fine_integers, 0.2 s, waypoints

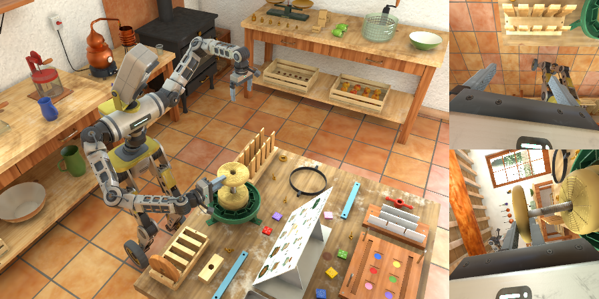R 586 51 257, 13 99 0, 0 0 -100, 23. L 341 451 393, 0 0 -100, 0 -100 0, 110. Base. Camera 1323 -679 1358, -52 53 -67, 73 68 -3
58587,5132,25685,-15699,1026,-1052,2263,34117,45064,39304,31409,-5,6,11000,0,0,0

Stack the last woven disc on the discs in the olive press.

58525,5125,22005,-15666,1033,-1052,0,34104,45061,39305,31409,-6,7,11000,1,-1,0
